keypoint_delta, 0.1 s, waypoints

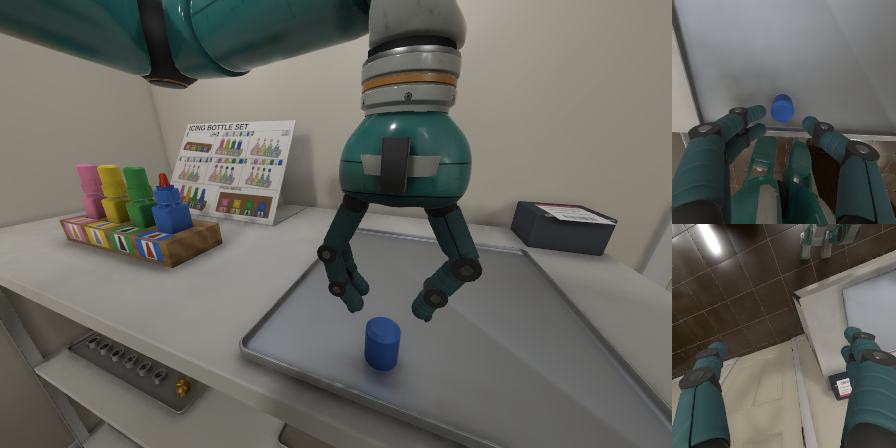R 429 -161 -66, 1 100 0, -78 0 63, 126, tips 0 -75 146, 12 74 147, -12 74 147. L 47 129 168, 1 100 0, 94 -1 -35, 40, tips 0 29 146, 12 -28 146, -12 -28 146. Base. Head 39 20. Camera 206, 0 34 94, 100 0 0

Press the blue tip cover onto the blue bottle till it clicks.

R500500500498501500498499500i500500500m500500500 L500525500504501498495501501t500501500i500500500m500500500 B500500500
